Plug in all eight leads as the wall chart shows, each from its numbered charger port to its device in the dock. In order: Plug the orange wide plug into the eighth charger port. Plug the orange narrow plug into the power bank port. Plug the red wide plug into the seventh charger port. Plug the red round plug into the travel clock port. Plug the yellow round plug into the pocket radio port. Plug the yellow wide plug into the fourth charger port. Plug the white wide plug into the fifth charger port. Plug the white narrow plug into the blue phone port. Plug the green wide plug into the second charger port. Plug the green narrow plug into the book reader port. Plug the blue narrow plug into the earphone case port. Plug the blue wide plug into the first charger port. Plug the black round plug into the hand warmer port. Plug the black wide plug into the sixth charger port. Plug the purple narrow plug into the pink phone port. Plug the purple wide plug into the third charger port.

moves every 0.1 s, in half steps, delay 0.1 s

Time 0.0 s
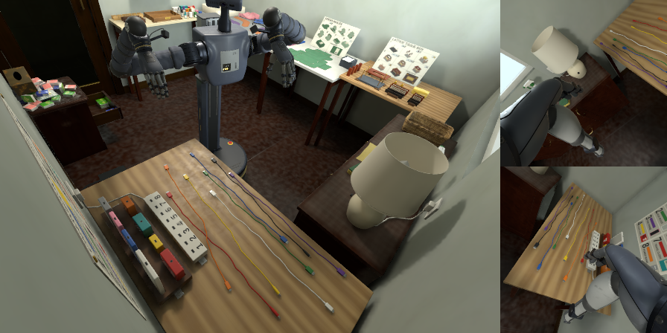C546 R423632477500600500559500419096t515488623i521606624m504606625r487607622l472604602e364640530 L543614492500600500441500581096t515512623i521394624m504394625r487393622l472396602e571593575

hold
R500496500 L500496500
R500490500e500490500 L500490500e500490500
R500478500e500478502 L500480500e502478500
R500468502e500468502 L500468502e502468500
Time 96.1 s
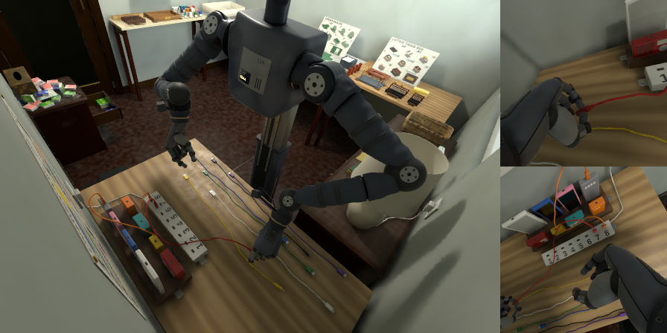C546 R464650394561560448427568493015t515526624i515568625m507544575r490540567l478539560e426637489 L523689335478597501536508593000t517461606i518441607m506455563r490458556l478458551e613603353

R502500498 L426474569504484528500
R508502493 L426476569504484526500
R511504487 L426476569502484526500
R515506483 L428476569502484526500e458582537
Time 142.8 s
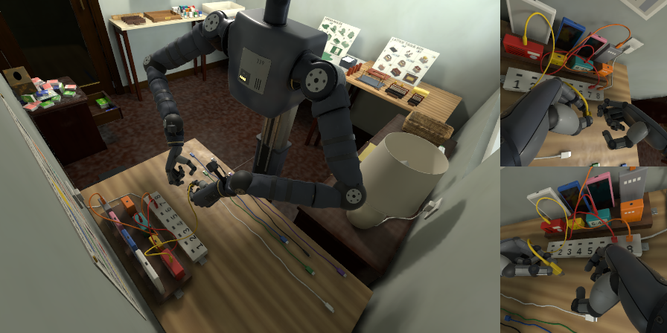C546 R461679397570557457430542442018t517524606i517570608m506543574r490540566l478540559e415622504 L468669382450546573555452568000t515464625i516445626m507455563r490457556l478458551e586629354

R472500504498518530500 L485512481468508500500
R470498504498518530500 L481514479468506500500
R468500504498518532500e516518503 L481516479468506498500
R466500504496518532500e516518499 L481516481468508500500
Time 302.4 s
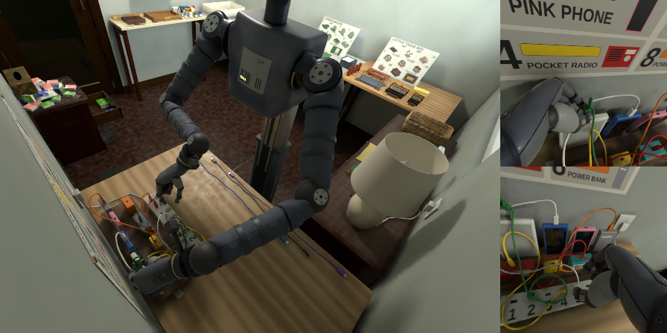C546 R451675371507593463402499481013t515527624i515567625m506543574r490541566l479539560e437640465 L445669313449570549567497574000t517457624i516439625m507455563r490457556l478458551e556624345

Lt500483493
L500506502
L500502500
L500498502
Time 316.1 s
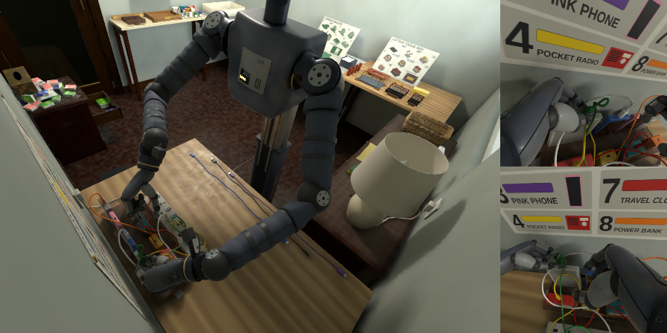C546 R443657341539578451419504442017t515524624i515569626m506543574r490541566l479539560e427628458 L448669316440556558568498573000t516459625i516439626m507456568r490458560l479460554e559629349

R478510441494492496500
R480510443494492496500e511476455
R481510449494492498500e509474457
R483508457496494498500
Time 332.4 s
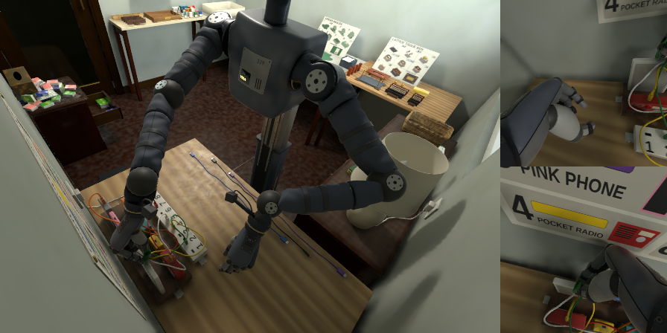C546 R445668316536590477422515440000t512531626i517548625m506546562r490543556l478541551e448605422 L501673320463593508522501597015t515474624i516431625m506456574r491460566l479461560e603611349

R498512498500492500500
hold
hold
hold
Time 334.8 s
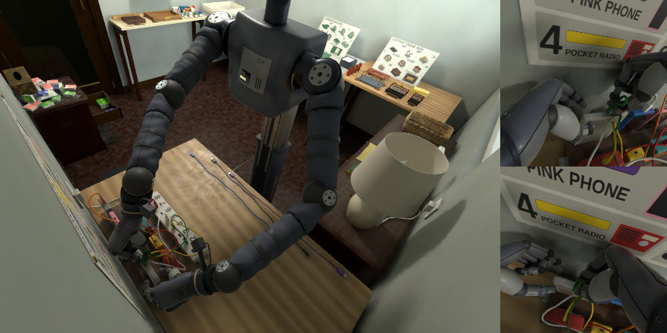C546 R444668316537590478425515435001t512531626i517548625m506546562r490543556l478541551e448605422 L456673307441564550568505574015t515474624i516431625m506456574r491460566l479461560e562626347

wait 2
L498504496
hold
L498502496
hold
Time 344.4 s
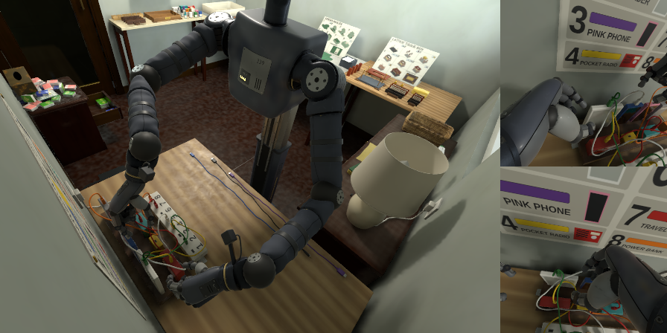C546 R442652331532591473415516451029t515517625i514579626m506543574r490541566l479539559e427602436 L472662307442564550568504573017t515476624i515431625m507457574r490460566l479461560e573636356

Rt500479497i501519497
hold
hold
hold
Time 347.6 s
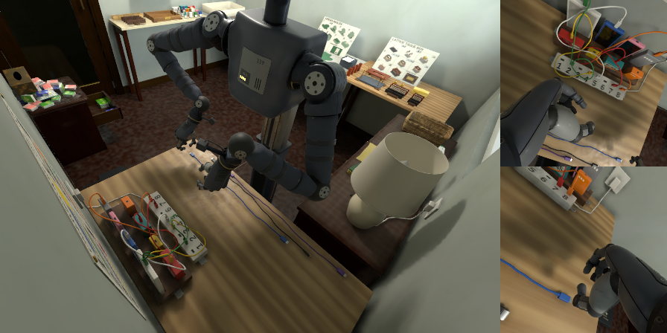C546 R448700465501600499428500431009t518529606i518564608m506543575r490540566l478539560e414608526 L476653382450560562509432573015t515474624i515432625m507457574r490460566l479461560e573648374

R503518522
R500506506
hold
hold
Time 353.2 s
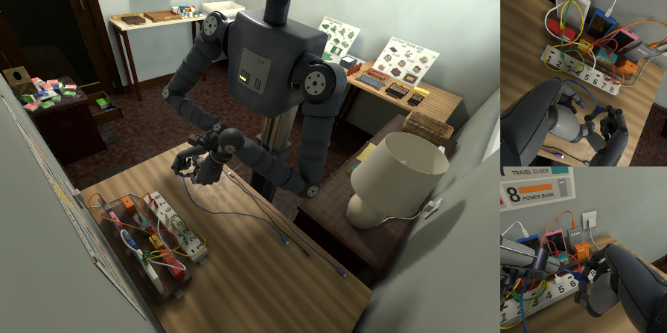C546 R458674396489574433401488503002t518534606i519558608m506544563r490542556l478542551e436644486 L470656390450560562509432573015t515474624i515432625m507457574r490460566l479461560e566651378

Re504502502
hold
hold
L493512510
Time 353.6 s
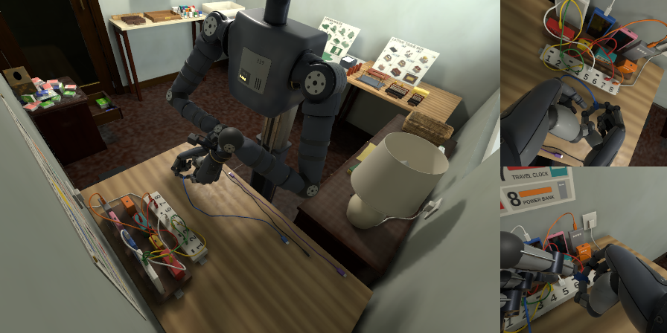C546 R459674394488573432401488505002t518534606i519558608m506544563r490542556l478542551e438645486 L469656390450560562509432573015t515474624i515432625m507457574r490460566l479461560e566651378

L487524521502498500500
L483534523
L485538513
L488538495502498500500
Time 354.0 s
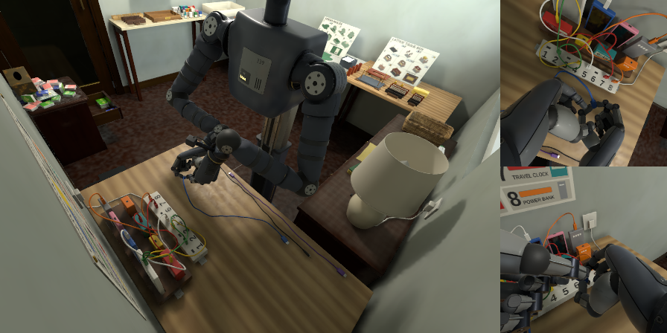C546 R459674394488573432401488505002t518534606i519558608m506544563r490542556l478542551e438645486 L467660393450560562508431572015t515474624i515432625m507457574r490460566l479461560e565652381

L491534481
L489528479
L485520487
L484510497
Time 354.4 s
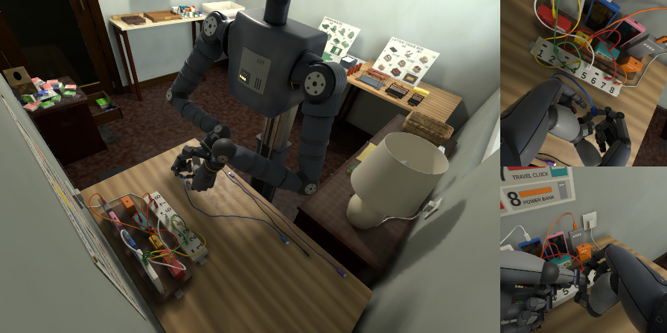C546 R459674394488573432401488505002t518534606i519558608m506544563r490542556l478542551e438645486 L464668391449559563508431572015t515474624i515432625m507457574r490460566l479461560e566653382

L486502503
L492500505
hold
hold
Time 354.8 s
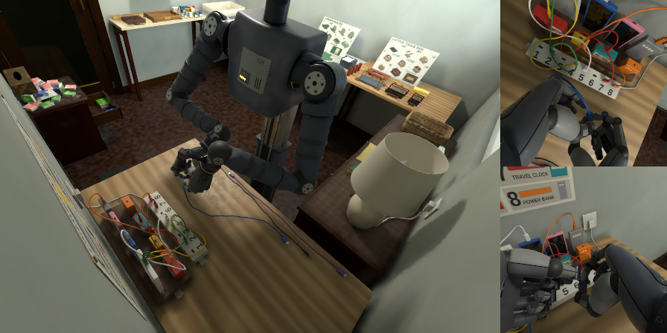C546 R458674394488573432401488505002t518534606i519558608m506544563r490542556l478542551e438645486 L462669391449559563508431572015t515474624i515432625m507457574r490460566l479461560e564653382

hold
L496502502t500496500i500505500
L494504506
L493504509t500496500i500506500
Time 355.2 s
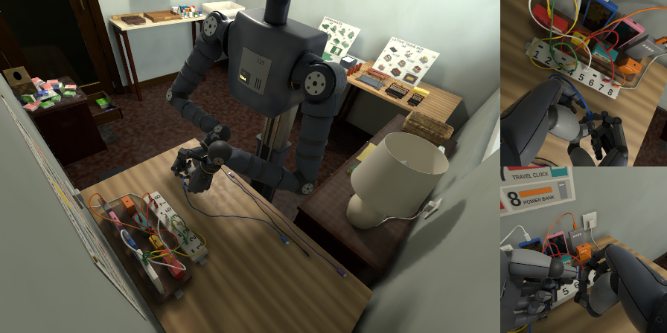C546 R459674394488573432401488505002t518534606i519558608m506544563r490542556l478542551e438645486 L462669391449559563508431572013t515473624i515433626m507457574r490460566l479461560e564653382

L494502506500498498500t500497500i501506500
L496500502t500497500i501506500
Lt500497500i501506500
Lt500496500i501506500
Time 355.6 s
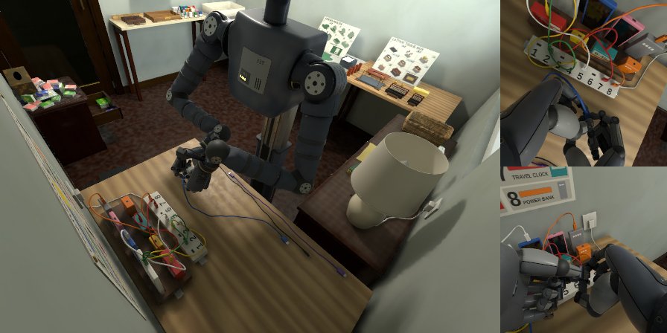C546 R458674394488573432401488505002t518534606i519558608m506544563r490542556l478542551e438645486 L460670392449560562506431572005t515469624i516441626m507457574r490460566l479461560e562653383

Lt500496500i501506500
L500500502t500496500i500501499
Lt500498499i500506498
Rt501504498i501493496m500501500r500501499 Lt500492498i501511496m500500499r500500498l500500499
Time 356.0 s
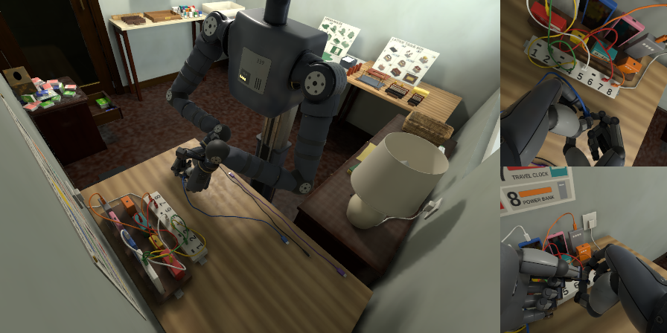C546 R458674394488573432401488505002t518534606i519558608m506544563r490542556l478542551e438645486 L460670392449560562506431572000t515466625i516445627m507457574r490460566l479461560e562653383

Lt501487496i503515495m500500497r500500497l500500497
hold
Lt501486496m500500497r500500497l501500497
Lm500500497r500500497
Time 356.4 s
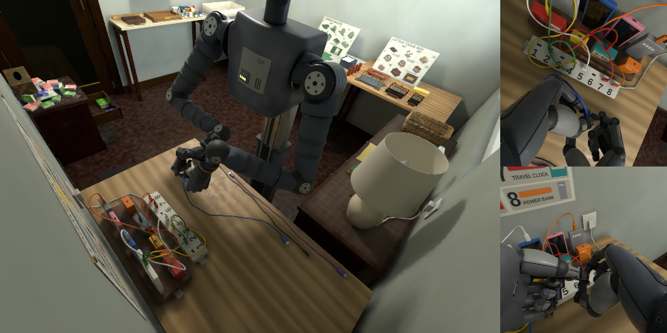C546 R458674394488572432401488505003t519534606i519558607m506545563r490543556l478542551e438645486 L460670392449560562506431572000t515467625i518448626m507457571r490460563l479461557e562653383

Lm500500497r500500497l500500498
Li500513495m500500497r500500497l500500498
hold
Lt501486496m500500497r500499497l500499498
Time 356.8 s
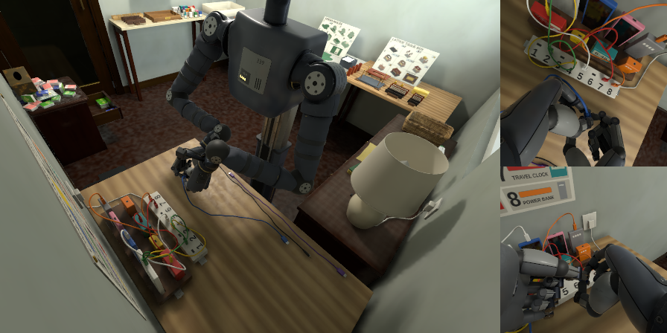C546 R458674394488572432401488505003t519534606i519558607m506545563r490543556l478542551e438645486 L460670392449560562506431572000t515466625i518448626m507457568r491460560l479461554e562653383

hold
Rt500502499i501497498 Lt502485496i503514495m500500497l500499498
Rt500499500i500499500 Lm500499498r499499499
Rt500498500i500501500
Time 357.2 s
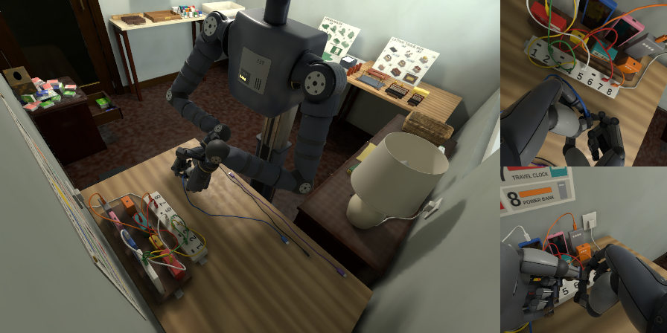C546 R459674394488572432401488505003t518534606i519558607m506545563r490543556l478542551e438645486 L460670392449560562506431572000t515467625i517448626m507457565r491459557l479460552e562653383

Rt500497500i499503500
Rt500496501i499504500 Lm500499499r500499499l500499499
Rt499493500i499508500m500499503r500499502l500499501
Rt499495500i499507500m500499506r500497503l500500503
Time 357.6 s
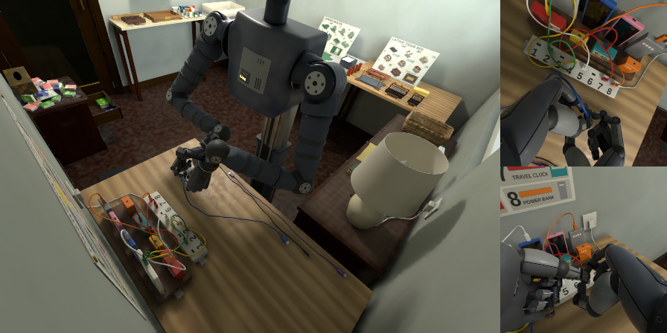C546 R459674394488572432401488505008t518530606i518561607m506545563r490543556l478542551e438645486 L460670392449560562506431572000t513466625i520449626m507455563r490458557l478459551e562653383

Rm500500506r500498506l500499504
Rm500500506r500499504
Ri500500501m500499505l501497504
Rm500499504r500500502l501498503
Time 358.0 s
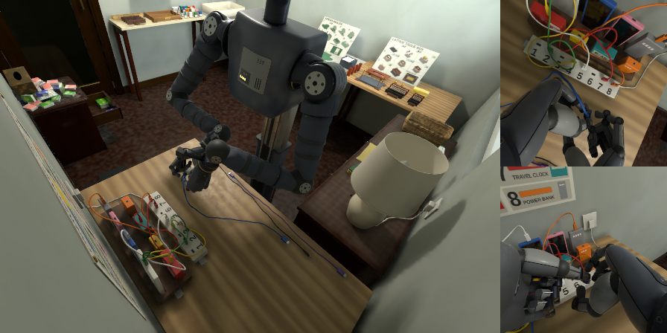C546 R459674394488573432401488505016t518525606i517568607m506545570r490540561l478541555e438645486 L460670392449560562506431572000t513466625i520449626m507455562r490458556l478459551e562653383

Rl501499503
R501504508r500500502 L503496490
R499510520r500500502 L510492473
R494514524502498500500r500500502l500500501 L510490465494504502500
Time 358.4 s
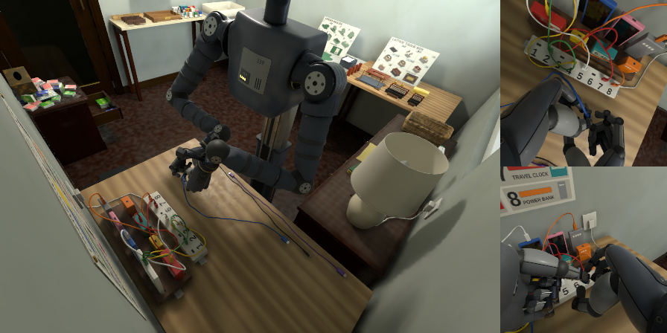C546 R458674394488572432401488505015t518525606i517568608m506544574r490540563l479539559e438645486 L460670392449560562506431572000t513466625i520449626m507455562r490458556l478459551e562653383

R479512517504496502500r500500502 L502496466486512503500
R468508506508494503500 L490502467478518505500
R462502496512490503500 L482508463472520506500
R461500488514488503500e464474498 L479510459470522506500e496482462
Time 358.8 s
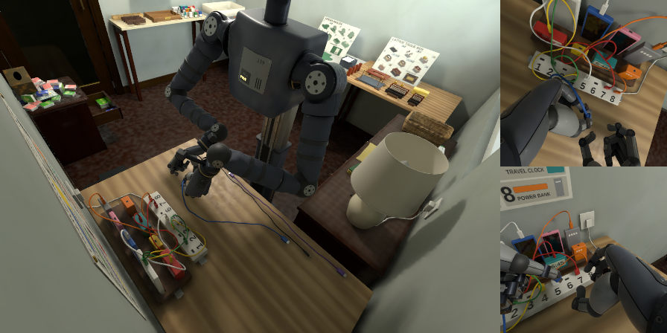C546 R455677398488575434401487502015t518525606i517568608m506544574r490540566l479539560e435644491 L461669384452564560514438577000t513466625i520449626m507455562r490458556l478459551e563651378

R457500485516488503500e464472494 L479510457472522506500
R455500483516488503500e466472494 L479512455472522506500
R455498483516488503500e468472496 L479512455470522508500
R459498485514488503500e472474496 L479510455470522508500
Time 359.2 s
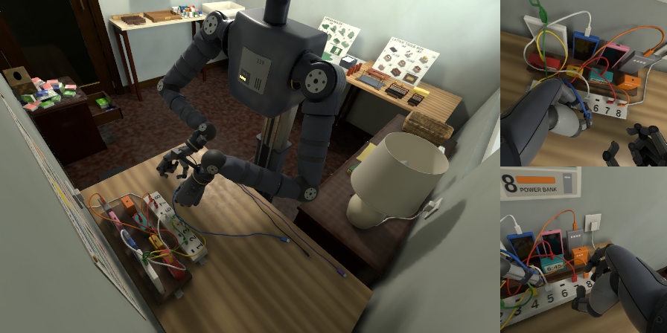C546 R446677395492581442402485492015t518525606i517568608m506544574r490540566l479539560e428638490 L457672375459574553529455585000t513466625i520449626m507455562r490458556l478459551e562647371

R463500488512490503500e478478495 L477510457472522506500
R471500490508492503500 L472514446472522506500
R477498491506494502500 L467520430472522508500
R486500495 L463524420472522508500
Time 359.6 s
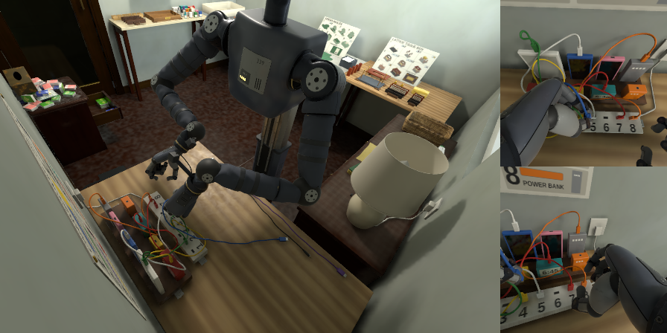C546 R438677393494586449403483483015t518525606i517568608m506544574r490540566l479539560e423633489 L452675364464583543545475586000t513466625i520449626m507455562r490458556l478459551e561644365

R494498496502500500500 L463526420472520506500
L468530432476516506500
L477536453484512505500
L484544473490506503500
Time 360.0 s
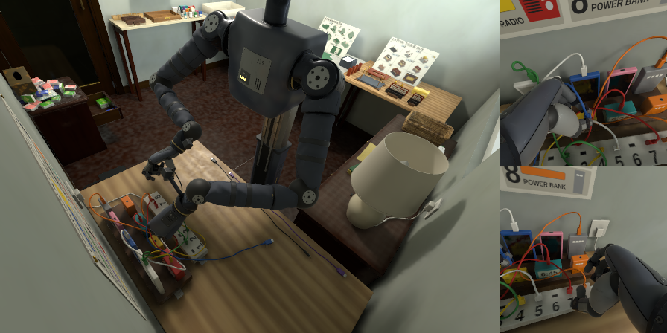C546 R436677392495587451403484482015t518525606i517568608m506544574r490540566l479539560e422632489 L445681347466589532558493581000t513466625i520449626m507455562r490458556l478459551e556640360

L489548487
L492540495498502502500
L496520498
hold
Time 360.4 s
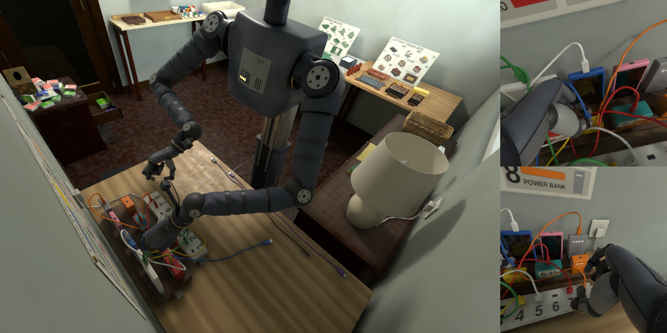C546 R436677392495587451403484482015t518525606i517568608m506544574r490540566l479539560e422632489 L442690343466589529561498579000t513466625i520449626m507455562r490458556l478459551e553641361

L502500502500498500500
hold
L500500500
hold
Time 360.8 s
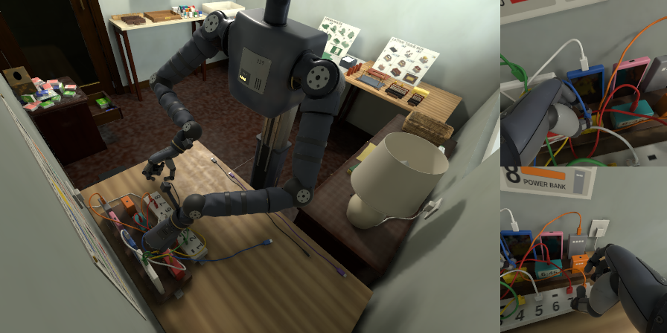C546 R436677392495587451403484482015t518525606i517568608m506544574r490540566l479539560e422632489 L442690343466589529561498579000t513466625i520449626m507455562r490458556l478459551e554641362

Lt503485496r500499500
Lt503486496i499512495
hold
hold
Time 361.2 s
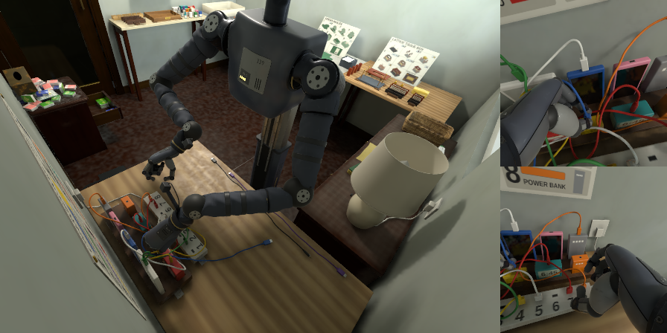C546 R436677392495587451403484482015t518525606i517568608m506544574r490540566l479539560e422633489 L442690343466589529561498579000t513467625i519449625m507455562r490457556l478459551e553641362

Li501511496
Lt503486497
hold
hold
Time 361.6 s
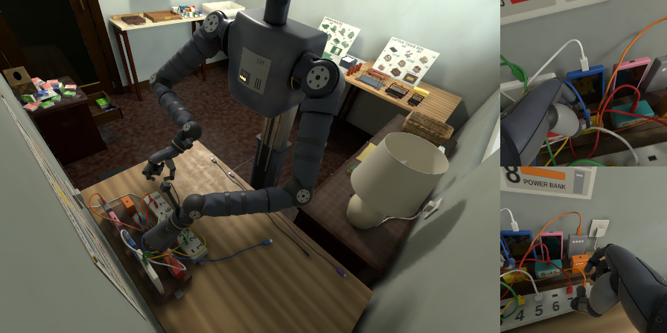C546 R436677392495587451403484482015t518525606i517568608m506544574r490540566l479539560e422632489 L442690343466589529561498579000t512466625i517448626m507455562r490457556l478459551e553641362

hold
hold
hold
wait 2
L500502500502496496500
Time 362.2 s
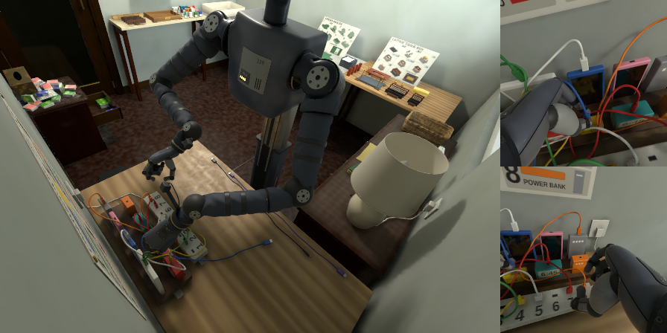C546 R436677392495587451403484482015t518525606i517568608m506544574r490540566l479539560e422632489 L442690343466589529561498579000t512466625i517448626m507455562r490457556l478459551e553641362

L500506500506492494500
L498506500508490493500m500500501l500500501
L498506500506492494500
L498506500
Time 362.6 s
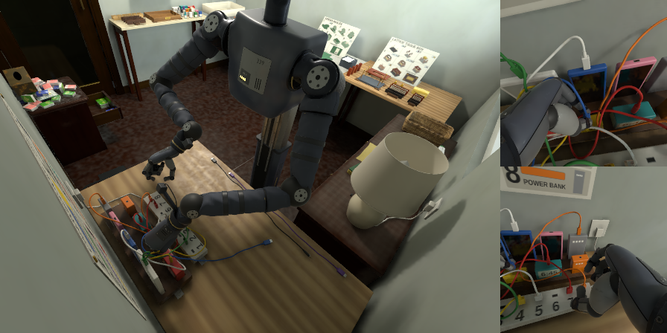C546 R436677392495587451403484482015t518525606i517568608m506544574r490540566l479539560e422632489 L442691343467589530556493582000t512466625i517448626m507455563r490457556l478459551e552641362

L500510500500498498500
L502510500
L502510502
L504512502e504498498
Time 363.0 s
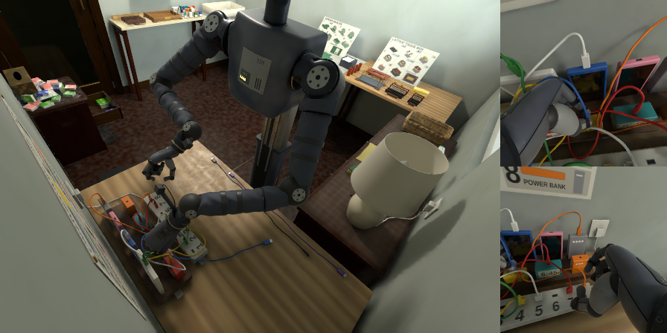C546 R436677392495587451403484482015t518525606i517568608m506544574r490540566l479539560e422632489 L442693343468590530555492583000t512466625i517448626m507455563r490457556l478458551e550641363

L504516502
hold
hold
hold
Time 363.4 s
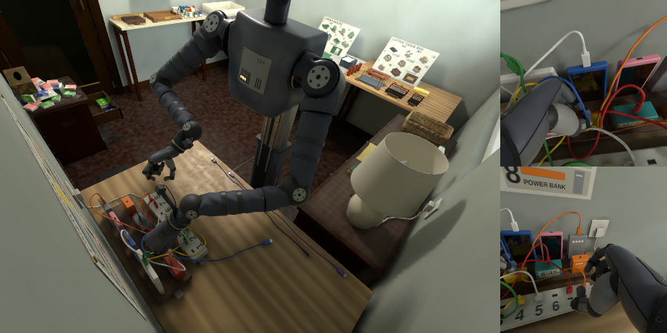C546 R437677392495587451403484482015t518525606i517568608m506544574r490540566l479539560e422632489 L442693343467590530555492583000t512467626i517450625m507455563r490457556l478458551e551641363

hold
hold
hold
Lt504482495i501513495r500500501
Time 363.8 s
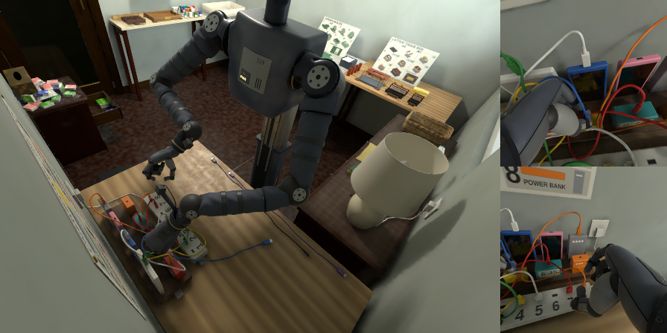C546 R437677392495587451403484482015t518525606i517568608m506544574r490540566l479539560e422632489 L442693343467590530555492583000t512467626i517450625m507455563r490457556l478458551e551641363

Lt505474491i503521490m500501501r500501501l501500501
L504516502t507466486i506528485
L504520502r500500499l501500500
L504522502m500499499l500500499
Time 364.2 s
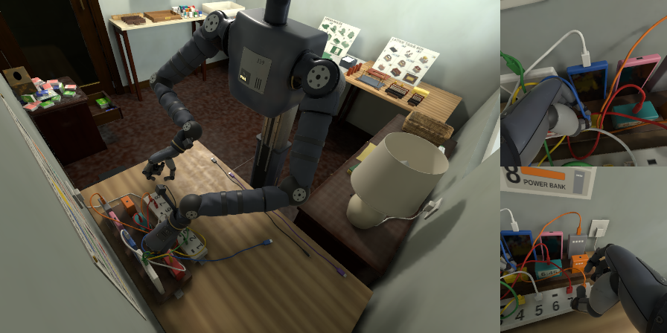C546 R437677392495587451403484482015t518525606i517568608m506544574r490540566l479539560e422632489 L442693343467590530555492583000t510467625i517452625m507456564r490458557l479459552e551641363

L504524502
L504528502
L506530502
hold
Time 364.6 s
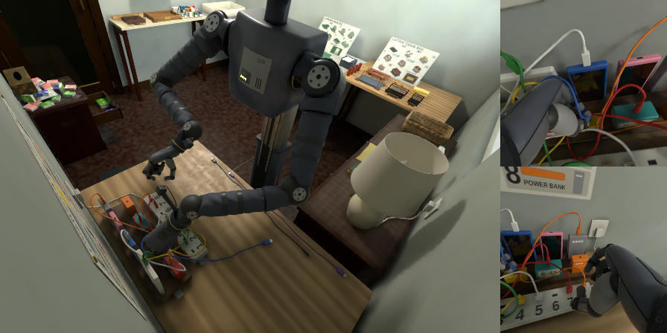C546 R437677392495587451403484482015t518525606i517568608m506544574r490540566l479539560e422632489 L442694343467589530555493583000t505465624i518454624m507455563r490457556l478459551e550641363

R498502498
hold
Lt517477492i503516490
hold
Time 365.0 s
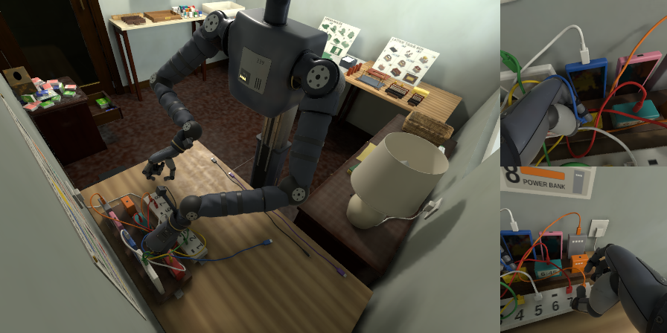C546 R436677392495587451403484482015t518525606i517568608m506544574r490540566l479539560e422632489 L441695343467589530555492583000t499455620i519463620m507455563r490457556l478459551e550641363

hold
L504510500
L502504500t516487496i502509494m500501501r499500501l500500501
L502502500t514502502i499490503m500500502r500501502
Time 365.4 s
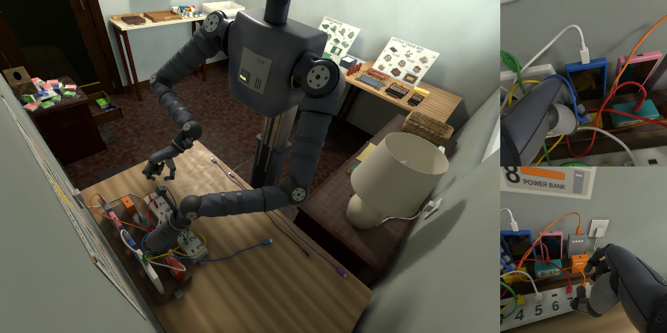C546 R436677392495587451403484482015t518525606i517568608m506544574r490540566l479539560e422632489 L442695343467590530555492583000t500452619i519463620m507455563r490457556l478459551e550641363

L502502500t511517505i497477505m500503507r500501505l501502505
Lt510521505i496474505m500501507r500502508l500502504
L502502500t513523505i495470504m499500506l500501503
Lt515515502i497479501m500500502r500501504l500500502
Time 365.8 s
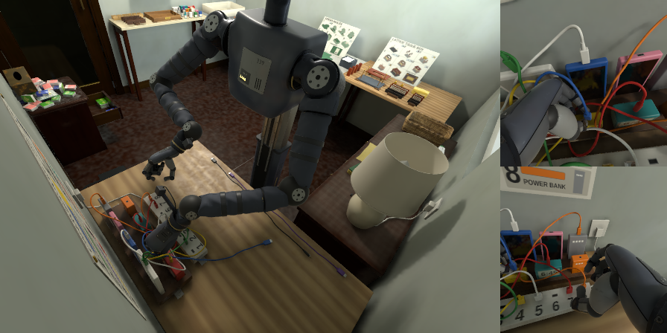C546 R437677392495587451403484482015t518525606i517568608m506544574r490540566l479539560e422632489 L442695343468590530555491583005t507469623i516441625m507457570r490460563l478461556e550641363

Lt507504501i499491501m500500502r500500502
Lt502498500i500499500m500500502l501500502
Li500502500m500500502
Li500503500l500500502
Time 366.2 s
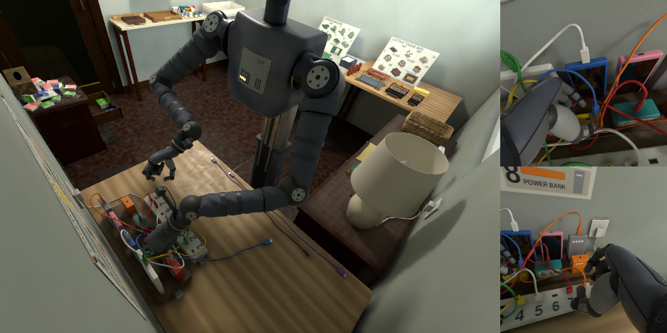C546 R436677392495587451403484482015t518525606i517568608m506544574r490540566l479539560e422632489 L442695343468590530555492583018t516475624i515429625m506457573r490460566l479461558e550641363

Li500503500
hold
hold
hold
